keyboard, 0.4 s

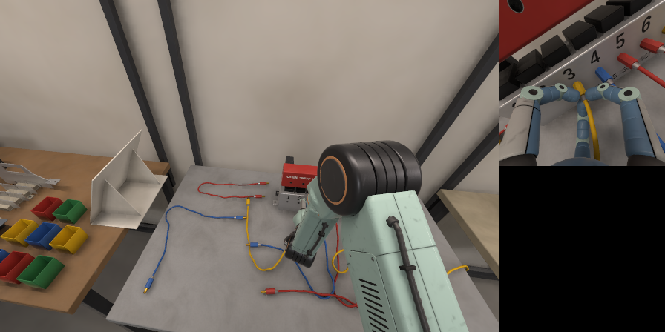R 235 645 485, 37 39 85, 42 74 -52, 9, tips 0 -12 130, 11 8 134, -10 8 135. Base. Camera 1565, 0 66 75, 100 0 0

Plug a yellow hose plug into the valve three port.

> d7 f5 s1 index -1 0 -1
